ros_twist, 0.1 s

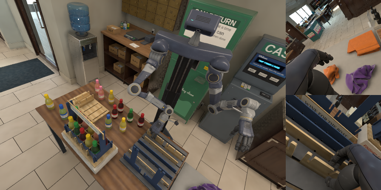R 396 -23 55, 0 0 -100, 95 -33 0, 22, tips 15 28 124, 23 65 125, 6 65 126, -10 40 66, -21 39 60. L 424 411 347, 24 1 -97, -97 -4 -24, 96, tips 15 12 123, 21 -106 124, 4 -106 125, -13 -107 122, -28 -104 102. Base. Camera 1028 -67 1013, -72 -14 -67, -33 93 15

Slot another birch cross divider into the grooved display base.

right_twist: {linear: {x: 0.000, y: 0.000, z: 0.000}, angular: {x: 0.00, y: 0.00, z: 0.00}}
right_gripper: {position: 0.021}
right_thumb: {thumb_x: -0.003, thumb_y: 0.014, thumb_z: 0.000}
right_index: {index_x: 0.000, index_y: -0.020, index_z: 0.000}
right_middle: {middle_x: 0.000, middle_y: -0.025, middle_z: 0.000}
right_ring: {ring_x: 0.000, ring_y: 0.000, ring_z: 0.000}
right_little: {little_x: 0.000, little_y: 0.000, little_z: 0.000}
left_twist: {linear: {x: 0.000, y: 0.000, z: 0.000}, angular: {x: 0.00, y: 0.00, z: 0.00}}
left_gripper: {position: 0.096}
left_thumb: {thumb_x: 0.000, thumb_y: 0.000, thumb_z: 0.000}
left_index: {index_x: 0.000, index_y: 0.000, index_z: 0.000}
left_middle: {middle_x: 0.000, middle_y: 0.000, middle_z: 0.000}
left_ring: {ring_x: 0.000, ring_y: 0.000, ring_z: 0.000}
left_little: {little_x: 0.000, little_y: 0.000, little_z: 0.000}
cmd_vel: {linear: {x: 0.000, y: 0.000}, angular: {z: 0.00}}
